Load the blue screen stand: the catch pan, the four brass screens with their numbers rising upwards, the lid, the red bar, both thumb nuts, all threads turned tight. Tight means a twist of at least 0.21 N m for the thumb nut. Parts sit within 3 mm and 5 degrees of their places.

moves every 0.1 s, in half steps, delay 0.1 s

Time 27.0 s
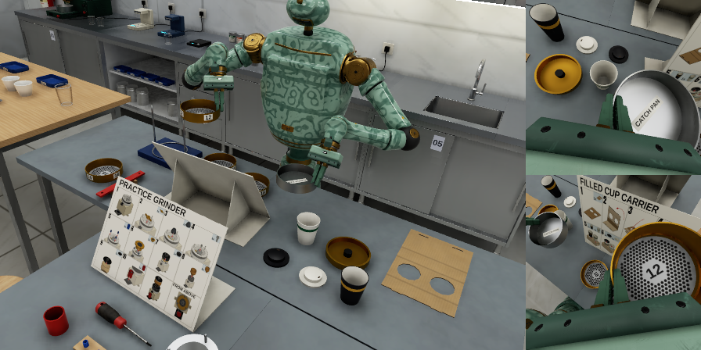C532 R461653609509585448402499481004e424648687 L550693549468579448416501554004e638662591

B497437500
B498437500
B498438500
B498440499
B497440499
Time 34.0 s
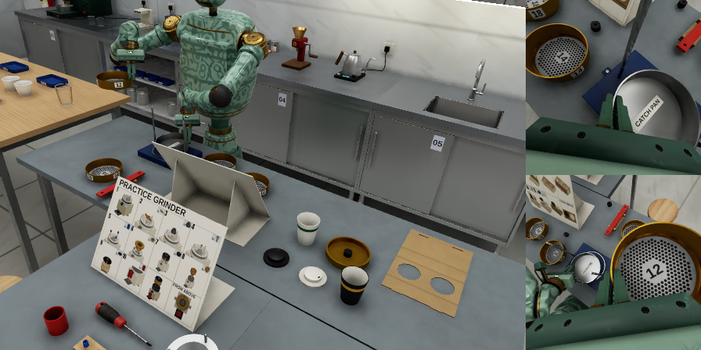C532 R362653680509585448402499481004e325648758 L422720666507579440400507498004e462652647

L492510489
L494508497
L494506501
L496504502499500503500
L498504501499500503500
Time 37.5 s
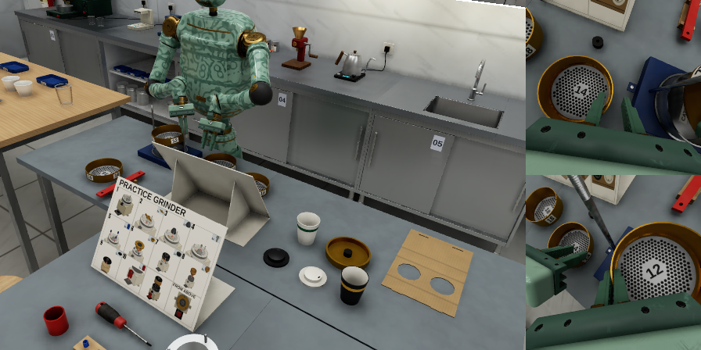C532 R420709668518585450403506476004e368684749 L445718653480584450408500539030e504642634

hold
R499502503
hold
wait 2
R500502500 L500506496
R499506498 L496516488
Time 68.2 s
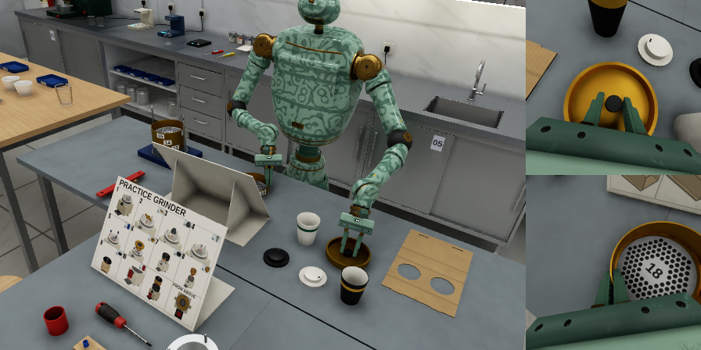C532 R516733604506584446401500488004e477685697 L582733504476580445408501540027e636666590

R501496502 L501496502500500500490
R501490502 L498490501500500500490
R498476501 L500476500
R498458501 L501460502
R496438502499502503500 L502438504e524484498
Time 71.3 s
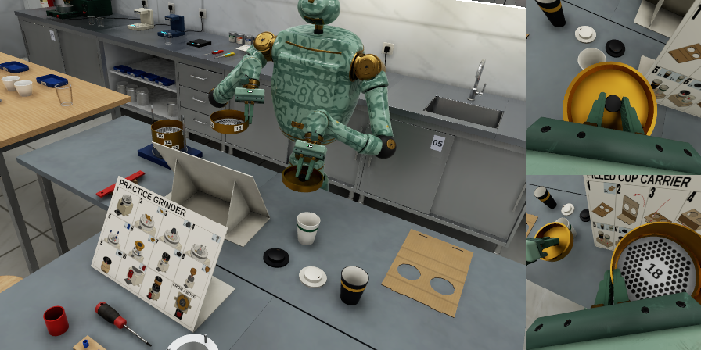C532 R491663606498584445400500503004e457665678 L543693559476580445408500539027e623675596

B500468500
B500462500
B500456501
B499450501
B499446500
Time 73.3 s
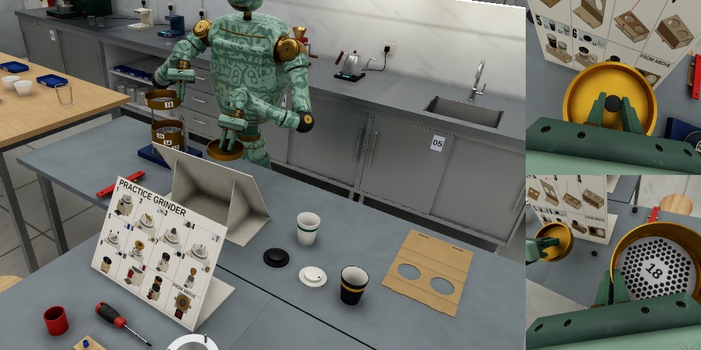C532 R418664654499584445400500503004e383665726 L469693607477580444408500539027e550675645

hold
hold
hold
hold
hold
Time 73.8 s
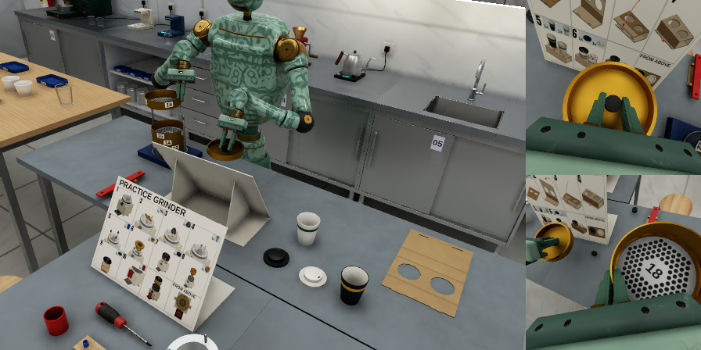C532 R418664654499584445400500503004e384665725 L469693607476580444408500539027e550675644

R497504504
R490514507
R485528510500498500500
R487544514499498498500
R497560520501498497500e533552557
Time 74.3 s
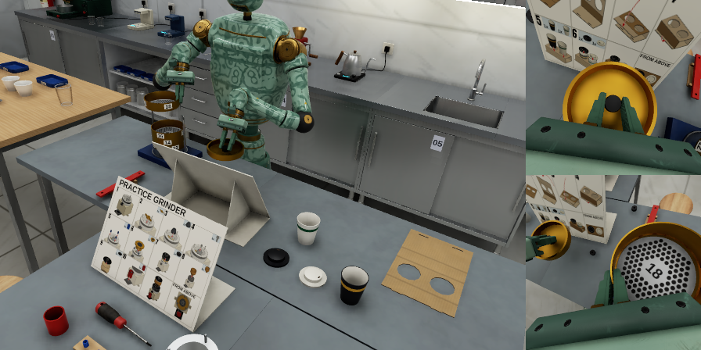C532 R416667655499584445400500502004e385668729 L469693607476580445408500539027e550675644

R505570527501498497500e539554565
R515570533501498497500e535548570
R519566535501498497500e528536569
R517550532501498497500e520524558
R510536527499498498500e512514548
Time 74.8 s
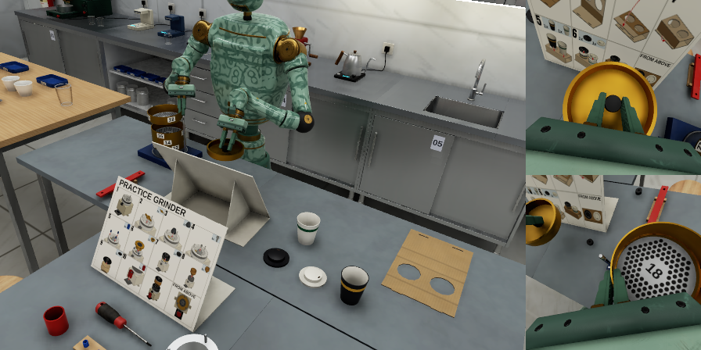C532 R418684662504584445400504499004e393680746 L470693607476580445408500539027e550675644

R505522518500498500500e507508530
R502510508e503504514
R499504503e500502504
hold
hold
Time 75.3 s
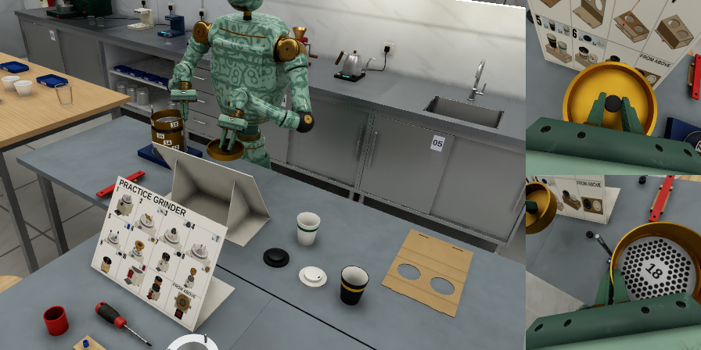C532 R420690665505584446400505498004e395682753 L470693607476580445408500539027e550675644

hold
R502502499
R503504496
R502508495
R501510493
R498508496
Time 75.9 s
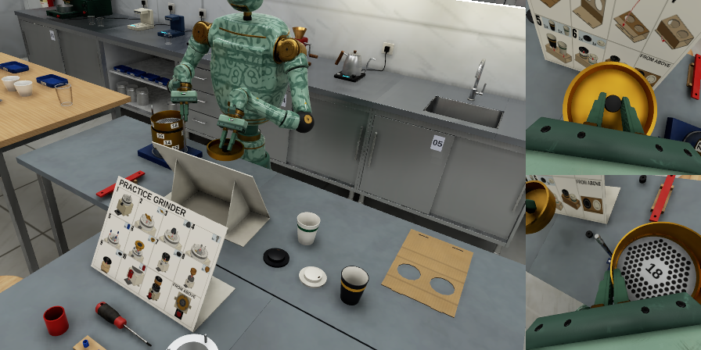C532 R420692665505584446400505498004e396682753 L470693607476580445408500539027e550675644

R497504499
R496504502
R498508501498500505500
R498510501499500507500
R501510502500500509500
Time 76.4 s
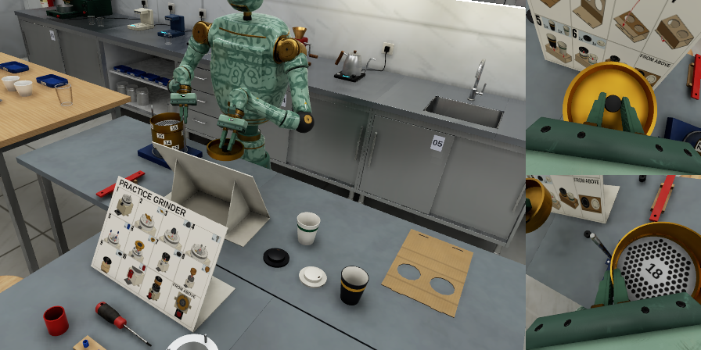C532 R419694664505584445400504498004e396683754 L469693607476580445408500539027e550675644

R503508501499500507500
R503506501498500505500
hold
hold
R500502500500500500518
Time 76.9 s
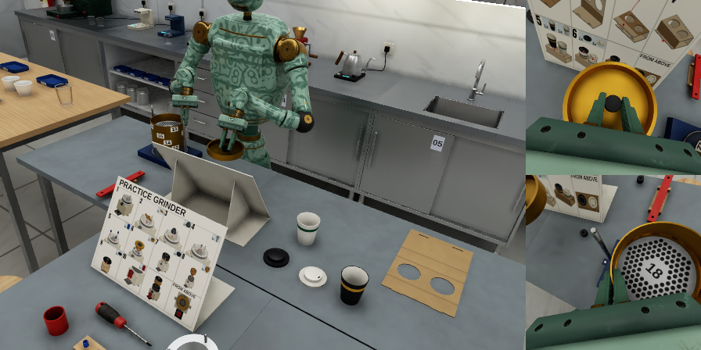C532 R419696664500584445400499498004e397683754 L470693607476580444408500539027e550675644

hold
hold
hold
hold
R501494502 L492494502500502500500
R501490502 L480488506500504500500
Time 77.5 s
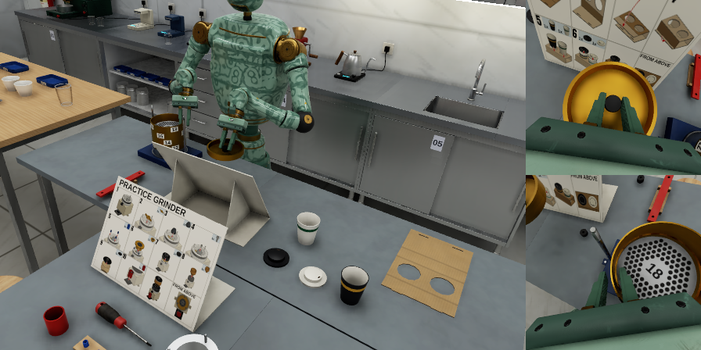C532 R419696664500584445400499498022e397683754 L470693607476580445408500539027e550675644

R500480500 L460478510500506500500
R497472499e501500481 L441470513500508500500
R493458499500502500500e497496474 L421462518502512499500
R485446497500506500500e488490465 L409454521502516499500
R471432493500510500500e476478456 L401450523500516500500
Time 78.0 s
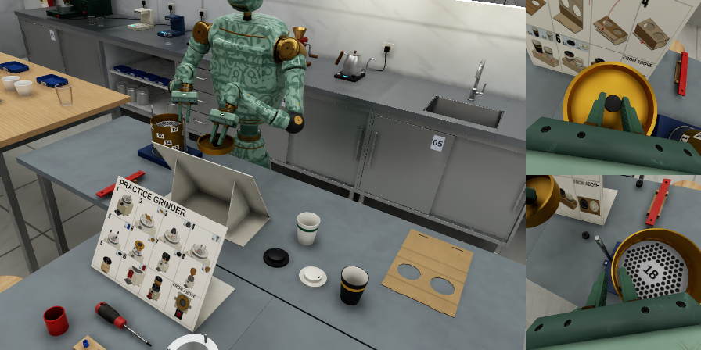C532 R419690664500584445400499498022e397683751 L457688610473580447411500545027e537675643

R461428491500512500500e467470452 L401450523500516500500
R445428491500514500500e456462460 L400450522503516501500
R430440492500516500500e450460475 L403452523503516501500
R414456496499518498500e455466497 L401452528500516500500
R406474503497518499500e467478518 L405458530500516500500
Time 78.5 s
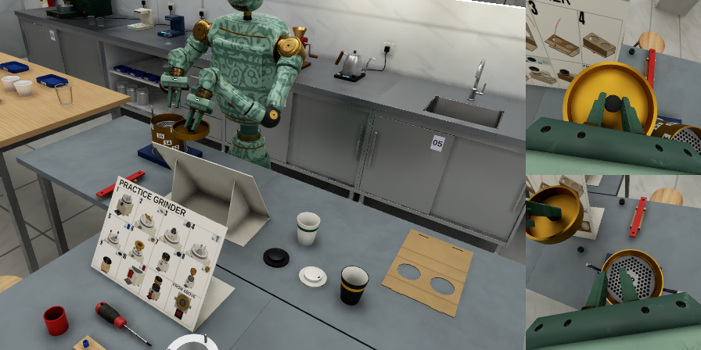C532 R407673661493584445401499510022e387675741 L431675615467581453418500557027e511669641

R398488509498518501500e478488530 L408472540500518500500
R396502513498518501500e488496536 L415488553503518501500
R401516519498520501500e496506543 L421506565503516501500
R411526529498520501500e506512549 L426520574500516500500
R428542543498518501500e517520561 L430528581500516500500
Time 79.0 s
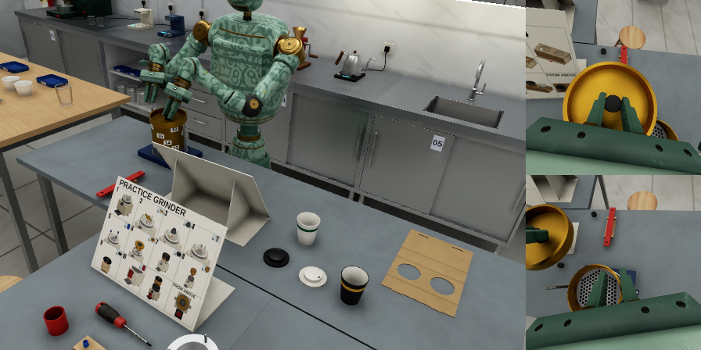C532 R381671664485583446404500526022e382672748 L408670627461582459428500569027e493660644

R442556554498518501500e528524573 L436530584503516501500
R453568561499520503500e536526580 L452528585503516501500
R459574567499520503500e544524586 L473526585502516499500
R464576569500518500500e547520584 L504522584502516499500
R465574566500518500500e548514576 L526516582502516499500
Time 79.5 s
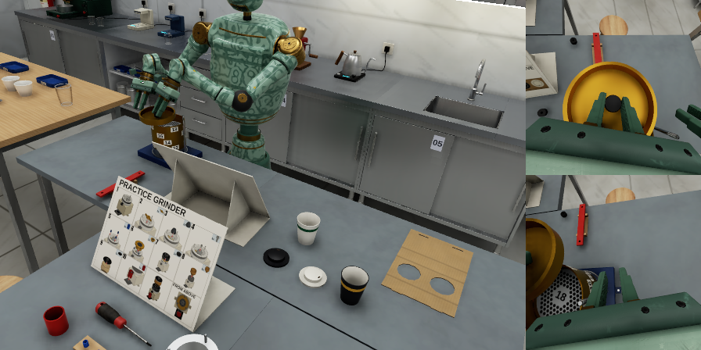C532 R365686678476582448409500542022e389678768 L393677648456583465438501579027e484659654

R470566559498516501500e543508563 L536512567502512499500
R475554547498514501500e535506549 L536512551502508499500
R482538535501510502500e523502531 L526510531500506500500
R487522523501506502500e516500517 L515508515
R494510510
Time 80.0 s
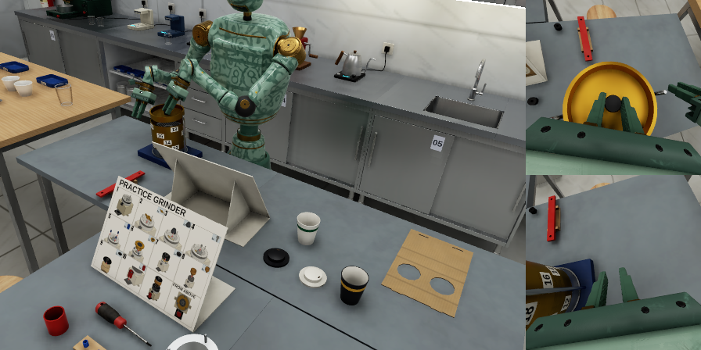C532 R358702692469582451415500553022e399680783 L400681664453583470447500585027e488666658

L503502501
hold
hold
L501498502
hold
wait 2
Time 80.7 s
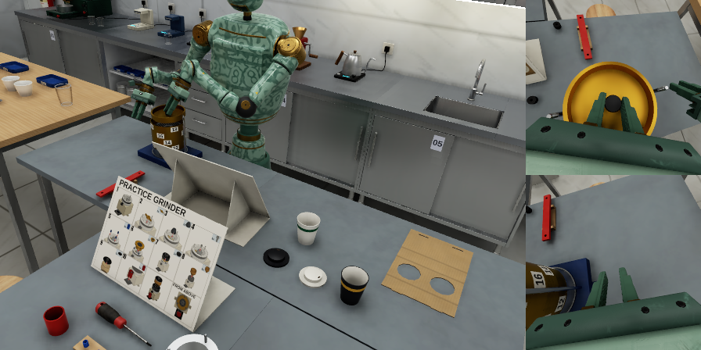C532 R357703693469582452416500554022e400680784 L401682665453583470447500585027e488667658

R502498499
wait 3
L500502500
L500506500499500498500
L499512498
L497514499
L497512499
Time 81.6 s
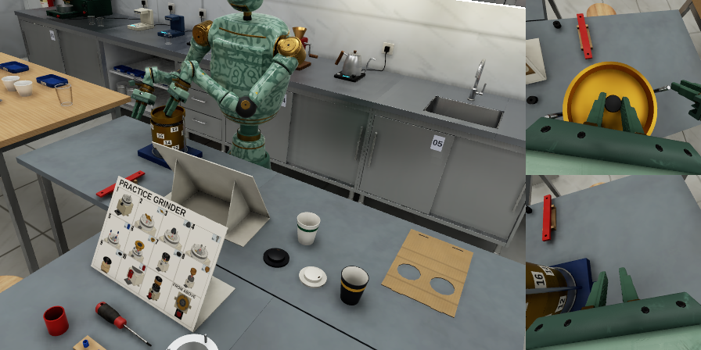C532 R357703693469582452416500554022e400680784 L401683665454584470447501585027e488667658

L497508499
L497504499
L497504499
L499502498499500503500
L502502499498500505500
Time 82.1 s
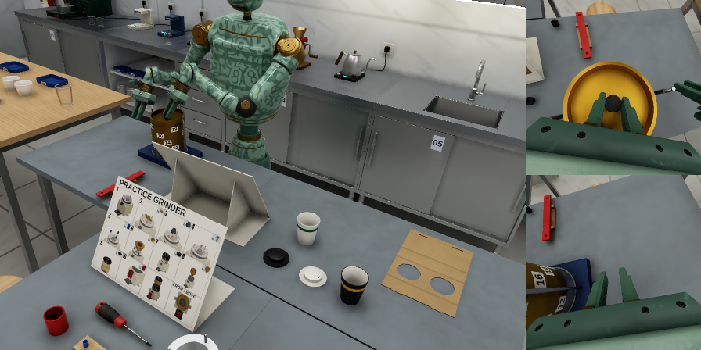C532 R357703693469582452416500554022e400680784 L400686664454584470447501585027e489667658

L503504501497500506500
L503504501497500506500
L501502502496500505500
L501500502497500504500
L501500502
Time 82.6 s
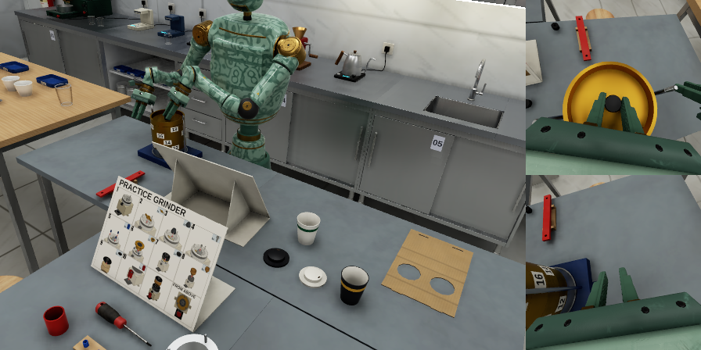C532 R357703693469582452416500554022e400680784 L400687664450580468447501585027e491668657

hold
hold
R502492492500500500528 L500500500500500500519
R505482484 L500498500
R508468468500498500500 L502494499
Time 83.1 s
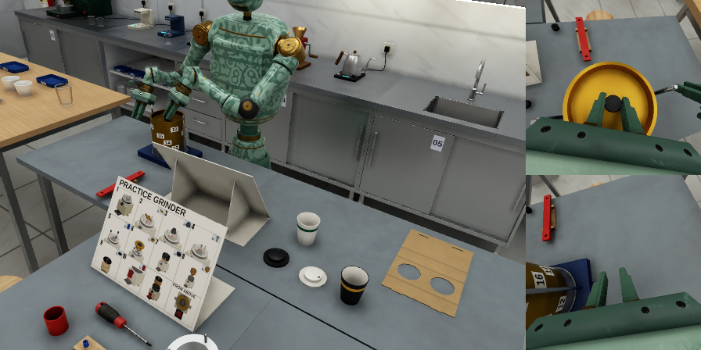C532 R357702692468582452416500554039e399680782 L400688664449580467447501585041e491668656

R509454454500496500500 L502488499
R511440440500494500500e464498429 L502476499
R514430429500492500500e463494413 L504464495500498500500
R517424423500492500500e461488403 L512446489500496500500
R517422423500494500500e463482402 L521436480500494500500
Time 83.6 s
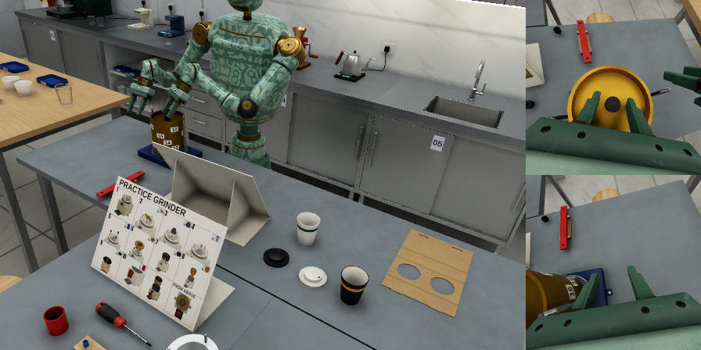C532 R360690679470582450414500551050e392679768 L400683664449580467446501584046e490667657

R518426424498494501500e469478401 L537436467500492500500
R523432424498492501500e478474405 L551446452499490498500
R533450426500492500500e493478415 L568462436499490498500e528520494
R544470426499492498500e507486424 L580474425500488500500
R558500430497494499500e522500440 L587486421500488500500
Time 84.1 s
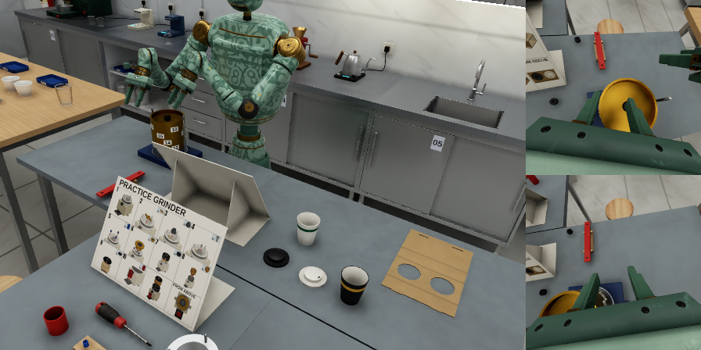C532 R365673659473582449411499546050e385674743 L411668654452580464441501581046e492669656

R567520435498494501500e534510452 L587488421501488497500
R577534436498492501500e541512458 L589490420501488497500
R580538437498492501500e541512462 L589490420499488498500
R581540436498492501500e541508462 L589490420499488498500e573494445
R580540434500494500500e541506462 L588490419501488497500e594470413
